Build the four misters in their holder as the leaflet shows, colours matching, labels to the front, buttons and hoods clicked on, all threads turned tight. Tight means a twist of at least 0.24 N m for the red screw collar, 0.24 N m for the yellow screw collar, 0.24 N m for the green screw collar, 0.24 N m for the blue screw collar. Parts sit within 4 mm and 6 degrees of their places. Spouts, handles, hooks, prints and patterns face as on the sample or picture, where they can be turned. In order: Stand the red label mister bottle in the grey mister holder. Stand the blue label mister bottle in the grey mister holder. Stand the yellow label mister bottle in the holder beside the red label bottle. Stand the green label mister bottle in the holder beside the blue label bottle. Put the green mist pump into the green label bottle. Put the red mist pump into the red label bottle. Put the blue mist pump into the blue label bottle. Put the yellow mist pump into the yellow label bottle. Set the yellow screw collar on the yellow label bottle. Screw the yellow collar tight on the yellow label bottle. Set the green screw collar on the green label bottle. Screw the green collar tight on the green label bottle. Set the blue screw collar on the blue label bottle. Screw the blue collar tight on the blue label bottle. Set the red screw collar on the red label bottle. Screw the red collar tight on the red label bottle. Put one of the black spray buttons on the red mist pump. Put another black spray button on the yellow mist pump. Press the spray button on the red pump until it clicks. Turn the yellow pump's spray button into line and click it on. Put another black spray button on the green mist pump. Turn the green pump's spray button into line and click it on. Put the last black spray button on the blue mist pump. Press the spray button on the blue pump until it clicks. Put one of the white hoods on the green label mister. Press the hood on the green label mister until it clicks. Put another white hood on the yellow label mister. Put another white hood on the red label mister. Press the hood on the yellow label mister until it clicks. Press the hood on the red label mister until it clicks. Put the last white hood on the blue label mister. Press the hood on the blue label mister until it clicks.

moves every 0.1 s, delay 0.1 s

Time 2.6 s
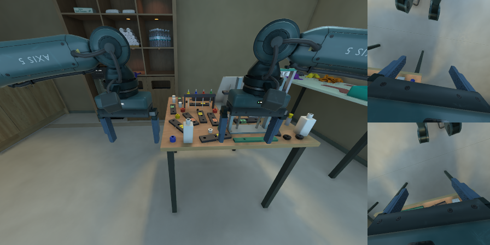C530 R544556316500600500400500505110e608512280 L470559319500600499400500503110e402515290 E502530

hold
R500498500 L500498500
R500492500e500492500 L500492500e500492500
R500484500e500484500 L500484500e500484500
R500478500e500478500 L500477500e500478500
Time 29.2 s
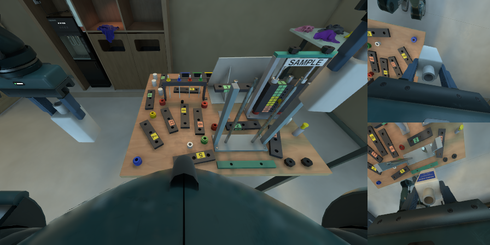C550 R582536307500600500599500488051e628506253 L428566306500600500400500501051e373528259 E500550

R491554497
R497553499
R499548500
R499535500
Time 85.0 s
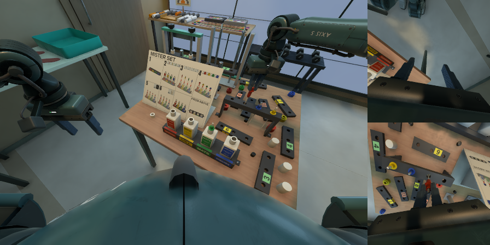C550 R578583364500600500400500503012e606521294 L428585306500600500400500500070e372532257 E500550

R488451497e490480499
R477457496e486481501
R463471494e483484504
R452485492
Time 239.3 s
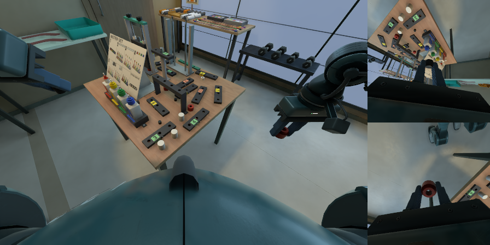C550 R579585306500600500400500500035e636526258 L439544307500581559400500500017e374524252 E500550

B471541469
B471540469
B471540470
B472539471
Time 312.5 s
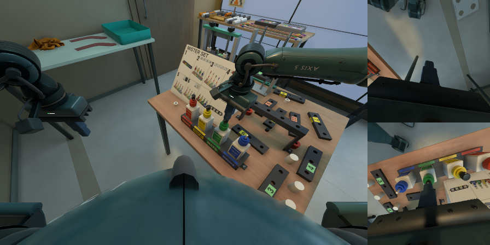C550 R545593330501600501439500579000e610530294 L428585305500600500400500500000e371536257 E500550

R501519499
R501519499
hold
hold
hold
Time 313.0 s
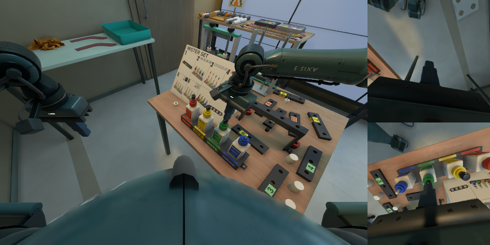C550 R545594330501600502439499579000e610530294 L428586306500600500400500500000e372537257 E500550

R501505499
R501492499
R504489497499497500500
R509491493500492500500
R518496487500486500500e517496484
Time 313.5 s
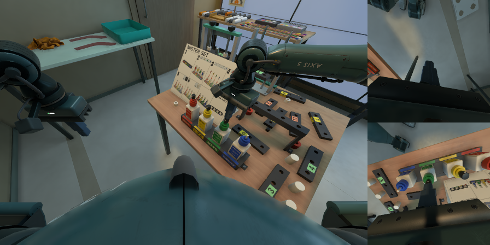C550 R546591329501600500438501579000e611529292 L428585305500600500400500500000e371536256 E500550

R526495483500480500500
R533494477500475500500
R537493473500471500500
R539493472500469500500 L500500500500499500500
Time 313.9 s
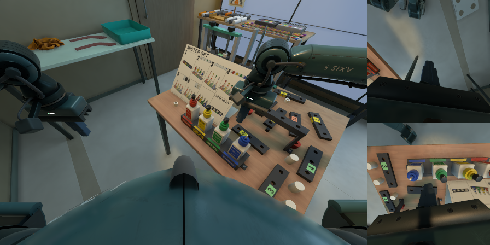C550 R556589321501600500419501559000e620529283 L428585305500600500400500500000e371536257 E500550

R539494473499468499500
R536494475499471499500
R530494479499476500500
R521496484500483500500
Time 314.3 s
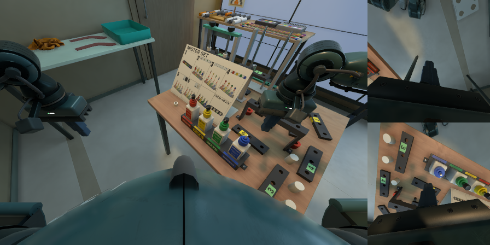C550 R571586310501600500402501519000e631532265 L428585305500600500400500500000e371536257 E500550

R512499490500489499500
R506500495 L500501500
hold
R500500500499500500500
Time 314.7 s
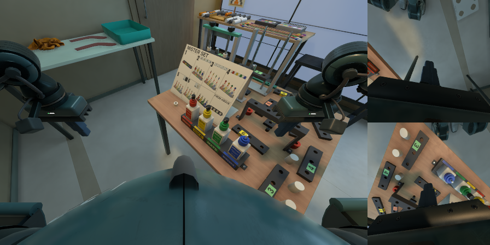C550 R578585305501600500400501501000e635534257 L428585305500600500400500500000e371536257 E500550

hold
R500500501500500500500
R500500500 B500500499
B504503493
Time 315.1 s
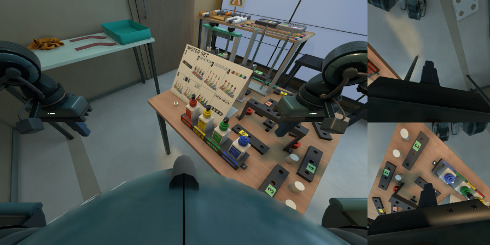C550 R578585305501600500400501500000e635534257 L428586305500600500400500500000e371536256 E500550

B511508482
B519514468
B527519455
B535524444
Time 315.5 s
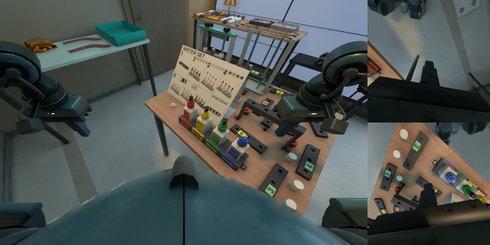C550 R578585305501600500400501500000e634534257 L428585305500600500400500500000e371536257 E500550

B541527436
B545530429
B547531424
B549532422
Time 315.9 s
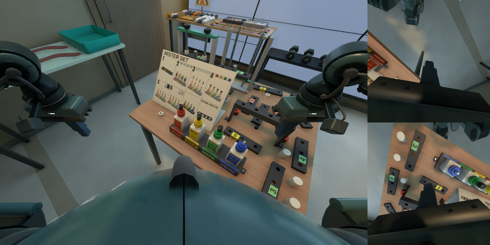C550 R578585305501600500400501500000e635534257 L428586305500600500400500500000e371536257 E500550

B548531423
B547530426
B543528431
B538526439
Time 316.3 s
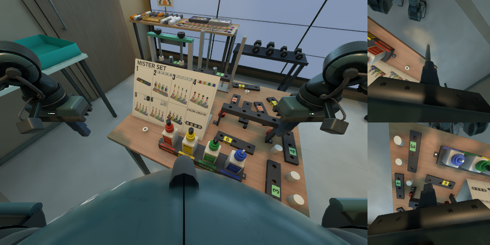C550 R578585305501600500400501500000e635534257 L428586305500600500400500500000e372536257 E500550

B531522448
B524517461
B516511473
B508505486
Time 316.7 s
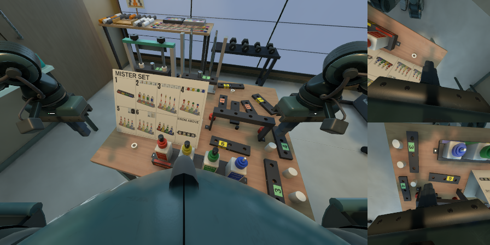C550 R578585305501600500400501500000e635534256 L428586305500600499400500500000e372536256 E500550

hold
hold
hold
hold
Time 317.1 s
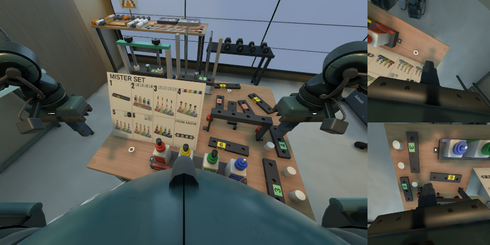C550 R578585305501600500400501500000e634534257 L428586305500600500400500500000e371536257 E500550

hold
hold
R500500503501506500530
R500501508501514499500
R500502516502527497500
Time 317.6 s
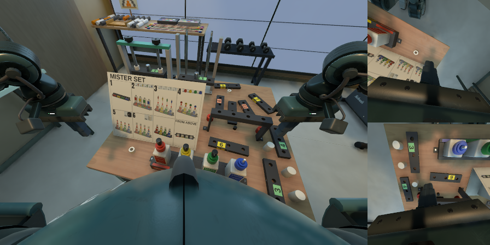C550 R578585305501600500400501503001e635534257 L428586305500600500400500500000e371536257 E500550

R500502522503537496500
R500502525504543496500
R500503525505546495500e489494524
R499504525505546495500e487492525
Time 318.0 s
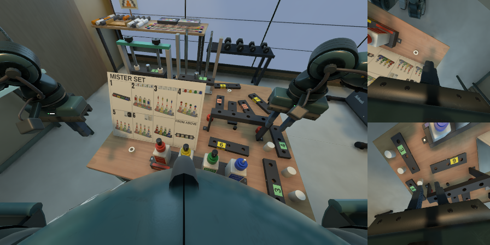C550 R578586314507600502413505550030e632533264 L428586305500600500400500500000e371536257 E500550

R499503526505546496500
R499503526504547496500
R500503525504547496500
R500503525503547495500
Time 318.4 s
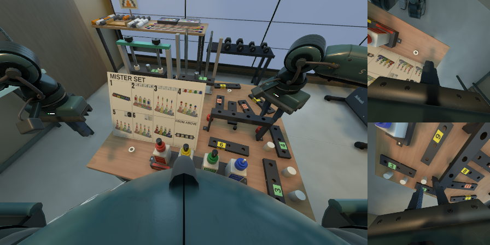C550 R578587324515599501464505593030e626531275 L428586305500600500400500500000e371536257 E500550

R500503524502547495500
R498503523499546495500e478497526
R498503522496546495500e476498526
R497503522495546496500e475500525
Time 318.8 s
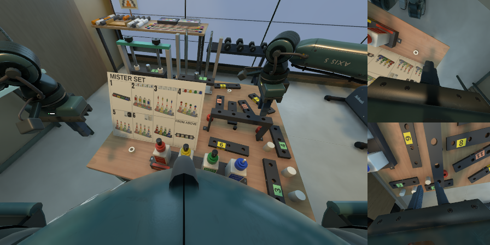C550 R578589334520597490530503595030e618530286 L428586305500600500400500500000e371536257 E500550

R497503522495546497500e476503522
R496502522495546496500e476505520
R496503522495546496500e476506519
R495509523495546496500
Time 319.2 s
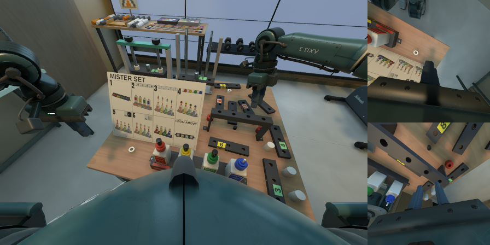C550 R576589344513595471583506555030e607531296 L428585305500600500400500500000e371536257 E500550

R496517524495545495500
R496530521496539496500
R497541517497532497500
R499550510498520499500
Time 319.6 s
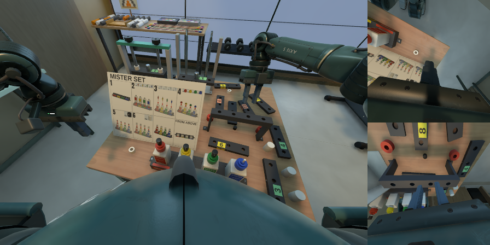C550 R574597353496592461600502495030e597537303 L428586305500600500400500500000e371536256 E500550

R499554505499508500500
R500552502
R500547501501500499500
R500534501
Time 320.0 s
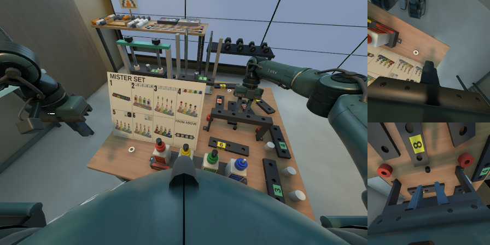C550 R574618356490591459597500476030e589550306 L428586305500600500400500500000e371536257 E500550

R500521501
R500509501
hold
R500500500
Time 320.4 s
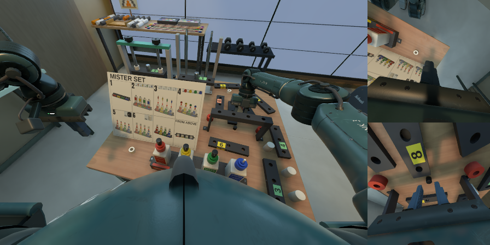C550 R574628356490591460597500476030e585555307 L428586305500600500400500500000e371536257 E500550

hold
hold
R500503498
R500507496
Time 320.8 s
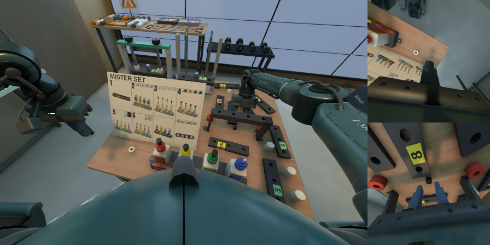C550 R574628356491591460597500477030e585555306 L428586305500600500400500500000e371536257 E500550

R499511494
R499512493
R499513493
R498514493
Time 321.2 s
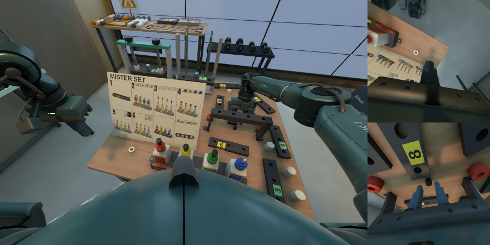C550 R574632354491591460597500477030e587557305 L428586305500600500400500500000e371536257 E500550

R498514493
R498512493
R499510496
R500508499
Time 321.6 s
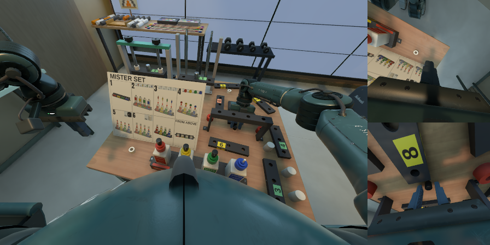C550 R573638351491591460597500477030e589559304 L428586305500600500400500500000e371536257 E500550

R500505500
R500505500500500501470
hold
hold
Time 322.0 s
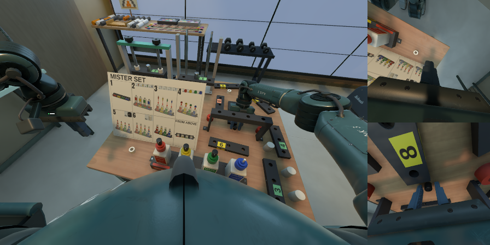C550 R573639351491591460597499476027e588560304 L428586305500600500400500500000e371536257 E500550

hold
hold
hold
R496499503
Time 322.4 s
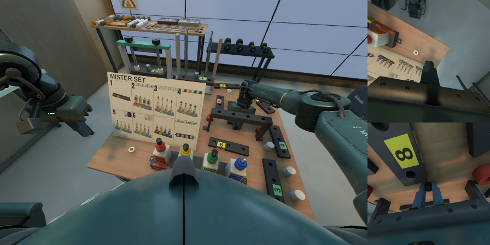C550 R574639351491591460597499476017e588560304 L428586305500600500400500500000e371537257 E500550

R496493506
R499481511
R503470513
R503463511
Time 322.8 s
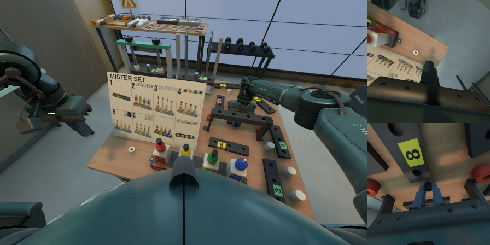C550 R573633353490591460597501476017e587558305 L428585305500600500400500500000e371536257 E500550

R502458507
R501452503
R501448500
R500446498500499500500
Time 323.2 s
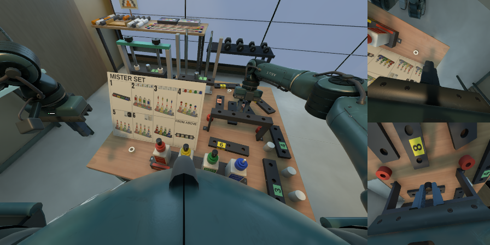C550 R574615356490591461597500476017e590550306 L428585305500600500400500500000e371536257 E500550

R499448495500497500500
R496451486499492500500e515469492
R493458475499487500500e520471488
R490470464500481499500e525479484
